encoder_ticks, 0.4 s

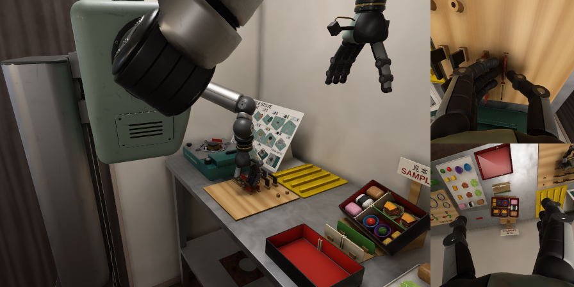R joints 140 13 -126 88 -72 49 67, 550 -102 1334, 0 0 -100, 0 100 0, 126, tips 0 -75 145, 23 74 147, 0 74 147, -23 74 147. L joints 59 54 -86 106 -70 -28 145, 452 278 898, 10 2 -99, -99 -14 -10, 14, tips 0 17 145, 23 -15 146, 0 -15 147, -23 -15 147. Torso joints 888. Base. Camera 8 -621 1432, 31 89 -34, 94 -34 -3
3639,2197,615,3045,1232,2603,2807,126,0,-75,145,23,74,147,0,74,147,-23,74,147,2724,2664,1064,3260,1250,1731,3698,14,0,17,145,23,-15,146,0,-15,147,-23,-15,147,888,0,0,2048

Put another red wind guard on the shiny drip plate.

3639,2198,615,3046,1232,2603,2807,126,0,-75,145,23,74,147,0,74,147,-23,74,147,2709,2664,1061,3250,1275,1723,3679,14,0,18,144,23,-15,146,0,-15,147,-23,-15,146,888,0,0,2048
